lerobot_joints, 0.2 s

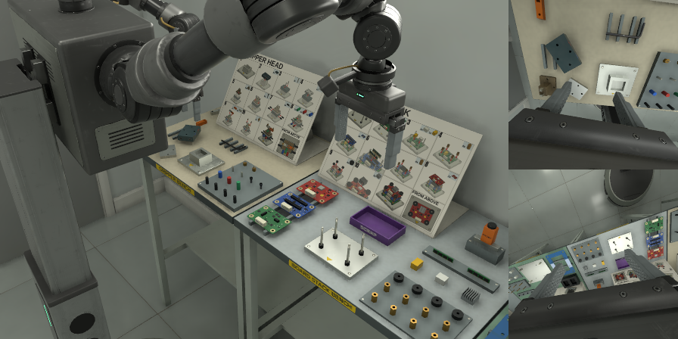R joints -6 125 9 120 -72 31 129, 358 -505 1313, 0 0 -100, 0 100 0, 110. L joints 93 47 -122 109 -61 -6 -31, 456 347 1011, -1 0 -100, -1 -100 0, 77. Torso joints 929. Base. Camera -247 -1032 1774, 48 69 -54, 82 -58 -1
{"right_j1.pos": -5.6, "right_j2.pos": 125.3, "right_j3.pos": 8.9, "right_j4.pos": 119.9, "right_j5.pos": -72.2, "right_j6.pos": 31.0, "right_j7.pos": 129.4, "right_grip.pos": 100, "left_j1.pos": 93.1, "left_j2.pos": 46.8, "left_j3.pos": -122.1, "left_j4.pos": 108.6, "left_j5.pos": -60.9, "left_j6.pos": -6.5, "left_j7.pos": -31.1, "left_grip.pos": 70, "t1.pos": 928.5, "forward.pos": 0.0, "left.pos": 0.0, "turn_left.pos": 0.0}

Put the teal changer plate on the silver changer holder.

{"right_j1.pos": -5.6, "right_j2.pos": 125.4, "right_j3.pos": 8.9, "right_j4.pos": 119.8, "right_j5.pos": -72.3, "right_j6.pos": 31.0, "right_j7.pos": 129.4, "right_grip.pos": 100, "left_j1.pos": 88.9, "left_j2.pos": 49.1, "left_j3.pos": -122.0, "left_j4.pos": 100.5, "left_j5.pos": -57.8, "left_j6.pos": -6.3, "left_j7.pos": -23.1, "left_grip.pos": 69, "t1.pos": 927.9, "forward.pos": 0.0, "left.pos": 0.0, "turn_left.pos": 0.0}
